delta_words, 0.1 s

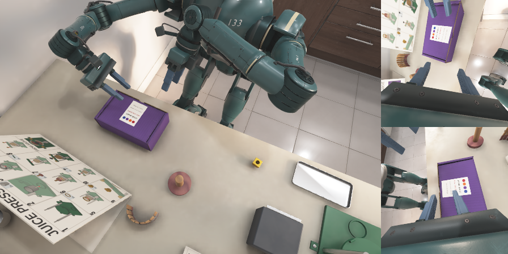R -216 611 427, 62 75 -23, -36 1 -93, 39. L -51 566 431, -38 85 -36, 38 50 78, 66. Base. Camera 1604, 2 90 44, 100 -2 0

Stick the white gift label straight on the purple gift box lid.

R left 31 up 20 away 15 tipaway 0 open 12 L right 0 B500500500
